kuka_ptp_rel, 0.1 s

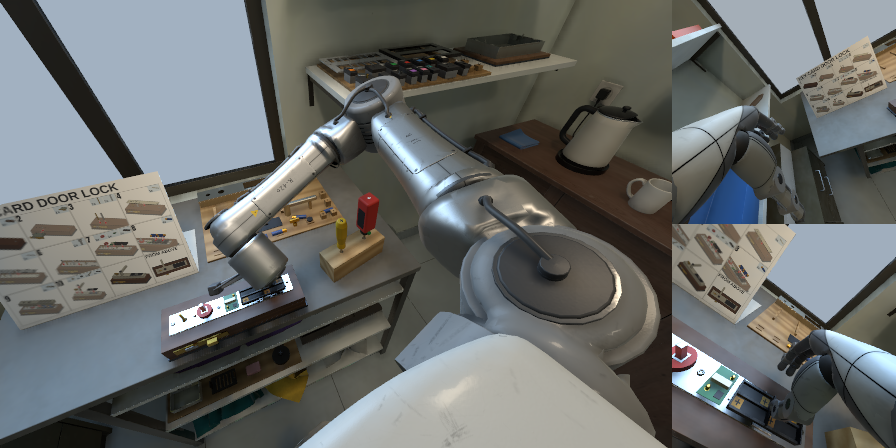R joints 80 47 -95 121 -143 83 -63, 529 -128 96, 8 0 -100, 96 -25 7, 46, tips 14 20 133, 26 82 136, 7 83 135, -11 43 71. L joints -16 86 58 129 95 -95 32, 402 514 466, 0 0 -100, -100 0 0, 104, tips 9 10 133, 25 -112 135, 7 -113 135, -11 -113 131. Torso joints 723. Base. Head -39 46. Camera 113 -48 663, 54 -44 -72, -63 -78 0

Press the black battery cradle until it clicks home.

R: PTP_REL {A1 0.06, A2 0.13, A3 0.01, A4 0.20, A5 0.05, A6 0.07, A7 0.03}
R: GRIP(47.9)
